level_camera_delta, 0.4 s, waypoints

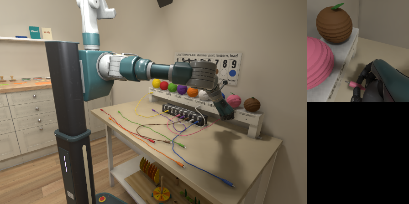R 429 351 878, 20 85 48, 59 29 -75, 0, tips 19 35 106, 19 57 108, 6 45 63, -10 43 56, -22 41 51. Base. Camera 442, 1 29 96, 100 -2 0

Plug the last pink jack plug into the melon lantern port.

R499499501500500500499t501504498i501496497m500500501r500500500l501500500 B500500500
